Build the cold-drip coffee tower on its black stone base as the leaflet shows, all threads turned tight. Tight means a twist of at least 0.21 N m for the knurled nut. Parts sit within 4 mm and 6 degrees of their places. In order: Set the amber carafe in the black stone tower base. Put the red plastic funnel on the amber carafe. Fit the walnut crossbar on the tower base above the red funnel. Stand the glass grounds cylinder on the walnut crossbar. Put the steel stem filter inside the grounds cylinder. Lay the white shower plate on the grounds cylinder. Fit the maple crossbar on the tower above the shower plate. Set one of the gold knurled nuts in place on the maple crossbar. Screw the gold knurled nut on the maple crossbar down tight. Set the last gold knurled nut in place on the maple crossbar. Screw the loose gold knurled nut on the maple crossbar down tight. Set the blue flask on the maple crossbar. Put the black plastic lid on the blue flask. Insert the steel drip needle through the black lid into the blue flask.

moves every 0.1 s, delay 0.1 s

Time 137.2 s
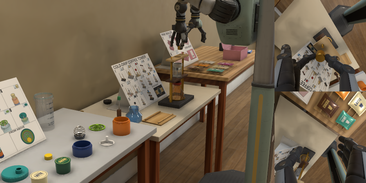C517 R600602891500600500599500515100t500441645i523558647m500558647r477557647e671513892 L569602824502600500532500405020t500520644i523413641m500482645r477422645e542506758

hold
hold
hold
hold
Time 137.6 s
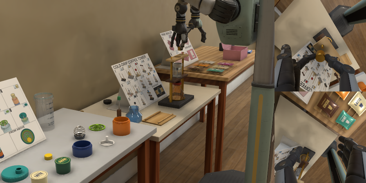C517 R600602891500600500599500515100t500441645i523558647m500558647r477557647e671513892 L569602824502600501532500405020t500520644i523413641m500482645r477422645e542506758

hold
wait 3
L503500499
L505500499
L506500498
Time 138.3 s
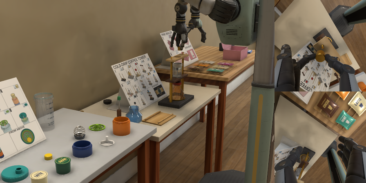C517 R600602891500600500599500515100t500441645i523558647m500558647r477557647e671513892 L570602824502600501532500405020t500520644i523413641m500482645r477422645e542506758

L506500498501500501500
L506500498
L506500498
L506501499
